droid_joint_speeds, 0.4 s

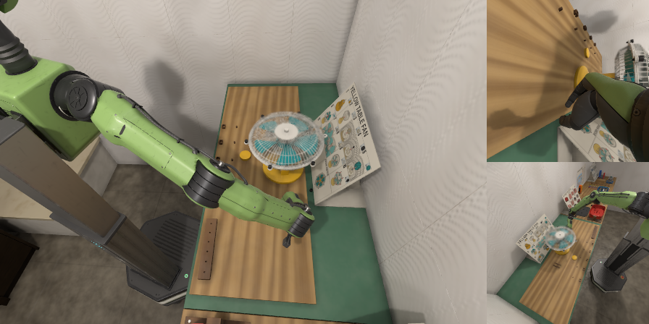R joints -50 72 49 53 2, 216 -678 63, 46 -40 -79, 51 85 -14, 11, tips 15 28 124, 15 65 125, 7 44 74, -10 41 66. Torso joints 825. Base. Camera -219 -711 887, 53 29 -79, 40 -91 -7

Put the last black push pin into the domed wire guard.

[0.36, -0.19, 0.14, -0.40, -0.01, 0.88, 0.000, 0.000, 0.000, 0.000, 0.000, 0.000, 0.000, 0.000, 0.000, 0.000, 0.000, 0.000, -0.004, 0.000, 0.000, 0.000]
